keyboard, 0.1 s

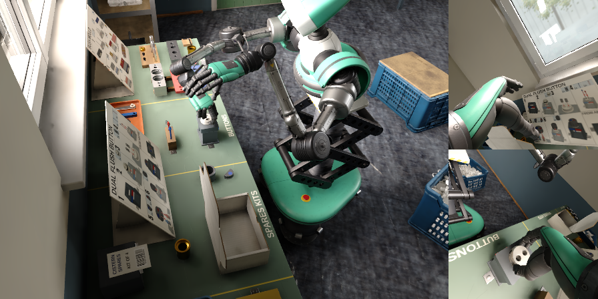R -61 945 1139, 6 100 4, 69 -1 -72, 40, tips 15 18 125, 24 71 125, 6 74 125, -10 43 56, -22 42 51. L -64 664 911, -57 79 -22, 64 60 48, 96, tips 15 12 123, 21 -106 124, 4 -106 125, -13 -107 122, -28 -104 102. Base. Camera 1047, 0 70 71, 100 0 0

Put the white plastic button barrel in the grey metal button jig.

R> x4 thumb -2 -28 7 index 2 13 3 middle 1 16 5
